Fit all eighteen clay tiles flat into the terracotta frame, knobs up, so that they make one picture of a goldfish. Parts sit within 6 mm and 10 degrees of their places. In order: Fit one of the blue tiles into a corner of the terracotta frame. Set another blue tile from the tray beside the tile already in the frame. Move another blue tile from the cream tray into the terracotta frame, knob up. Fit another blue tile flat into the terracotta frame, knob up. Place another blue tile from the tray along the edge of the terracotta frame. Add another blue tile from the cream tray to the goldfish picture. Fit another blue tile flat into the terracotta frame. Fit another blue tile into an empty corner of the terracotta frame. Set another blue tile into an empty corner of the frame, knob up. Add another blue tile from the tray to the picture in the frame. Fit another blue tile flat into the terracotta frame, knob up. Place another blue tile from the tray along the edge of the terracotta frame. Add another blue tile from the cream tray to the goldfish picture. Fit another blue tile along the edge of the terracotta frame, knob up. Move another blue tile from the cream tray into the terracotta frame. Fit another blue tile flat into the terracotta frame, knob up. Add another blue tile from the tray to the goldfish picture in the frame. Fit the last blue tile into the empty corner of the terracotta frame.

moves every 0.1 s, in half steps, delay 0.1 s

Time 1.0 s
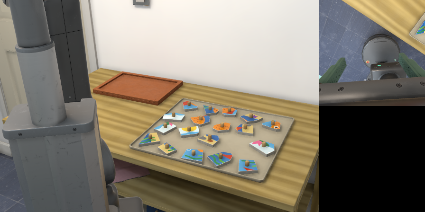C525 R415597524500600500599500510110e448518440

hold
E510500
E532500
E555500
E563500
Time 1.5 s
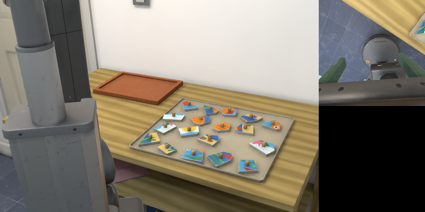C525 R415597524500600500599500510110e448518440

E549500
hold
hold
hold
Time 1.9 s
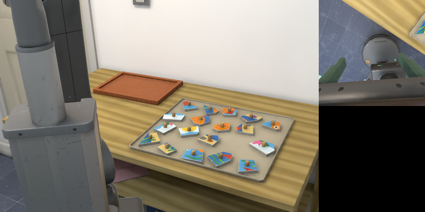C525 R415597524500600500599500510110e448518440

hold
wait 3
B502503495
B505510484
B509519471
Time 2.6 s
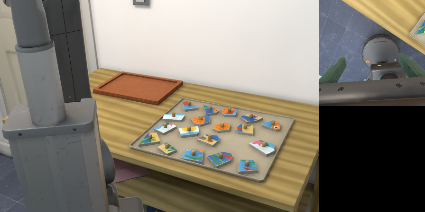C525 R416597524500600500600500510110e448518441

B514527459
B518533448
B521538439
B524542432
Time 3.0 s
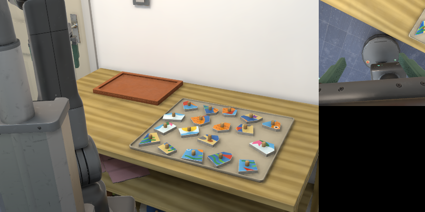C525 R416597532500600500600500498110e439518445

B526546427
B527547424
B527547423
B526545426
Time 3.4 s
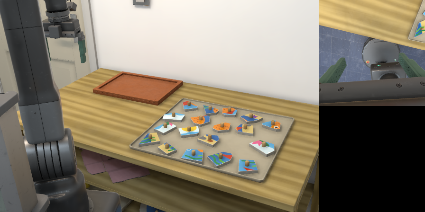C525 R420597547500600500597500477110e423518457

B524543431
B521538438
B518533447
B514527457
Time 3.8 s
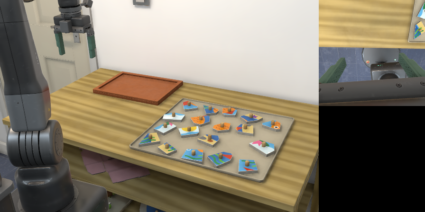C525 R426597560500600500590500457110e411518471

B510519469
B506511482
hold
hold
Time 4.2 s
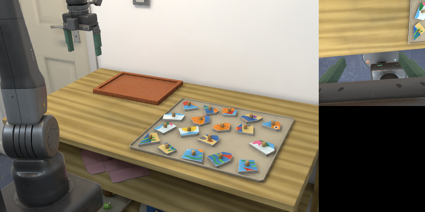C525 R431598566500600500586500448110e407518478

hold
hold
R500500500
hold
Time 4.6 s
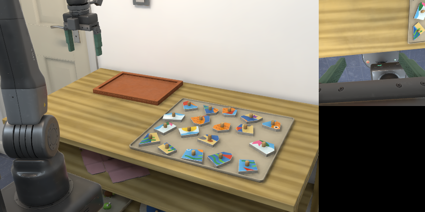C525 R431597565500600500586500448110e407518478

hold
R512506496502496499460
R528516494502492499460
R553530487504486499460
R575542483506480498500
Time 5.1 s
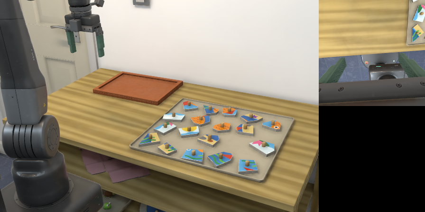C525 R434599564501600500587500451110e407518479

R587550478508476497460
R593554479509474495460
R594554478509472495471
R594554478508472494500
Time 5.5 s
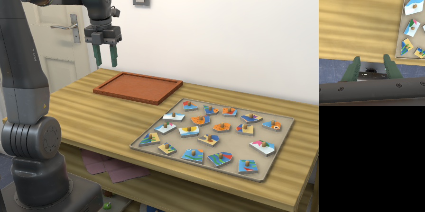C525 R451609561501600506594501466037e408518482

R594554478508472497500
R594556478508474497500
R594554478508474497500
R591554478509472498500
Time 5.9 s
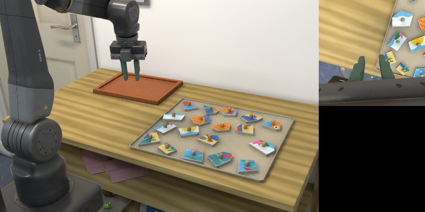C525 R472621556501599512599501486028e414519490

R593554476509472498500
R593554476509474498500
R591554478509474498500
R590554479509474498500
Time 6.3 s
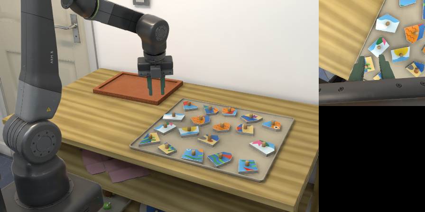C525 R492633551498598519600501507028e428522499

R581552481507476500500
R568548483506478501500
R546540487504484499500
R528532491503492500500
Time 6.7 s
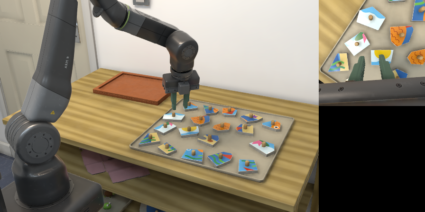C525 R509645547493597524597501525028e446529506

R511520494
R502512499
R497504500
hold
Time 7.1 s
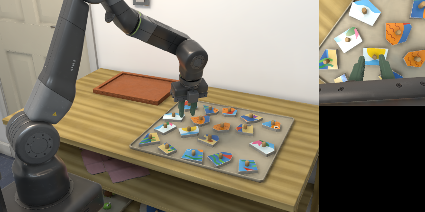C525 R513650546492597525596501528028e452532507

hold
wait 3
R496496498
hold
hold
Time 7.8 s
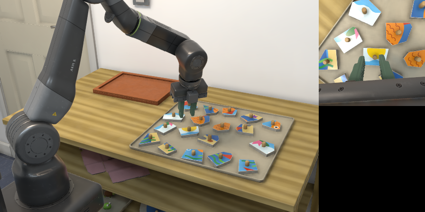C525 R513650546492597525596500528028e452532507

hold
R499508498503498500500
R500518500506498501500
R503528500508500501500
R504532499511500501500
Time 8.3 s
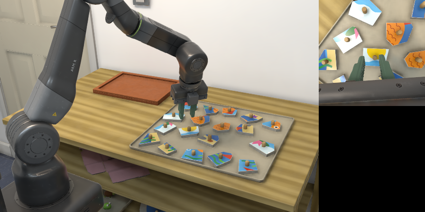C525 R513652546492596526596500529028e453533508

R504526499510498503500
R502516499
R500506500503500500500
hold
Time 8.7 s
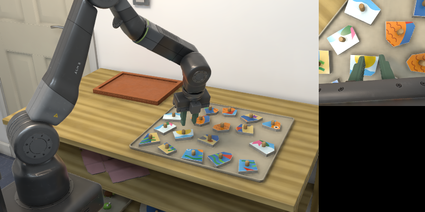C525 R515658546490594532596500529028e458536508

hold
hold
R492498493
R486498488
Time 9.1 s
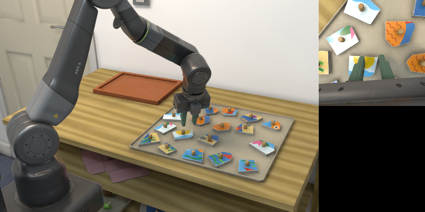C525 R515658546490594533596500529028e458536508

R480498480500502500500
R476498476
R479498479500502500500
R486498488
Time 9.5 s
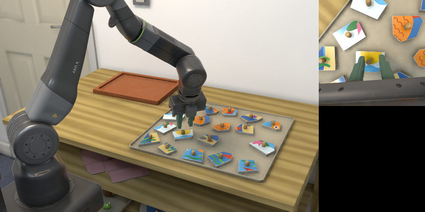C525 R511658542490594533596500528028e456534506

R492500493
hold
hold
hold
R497510500
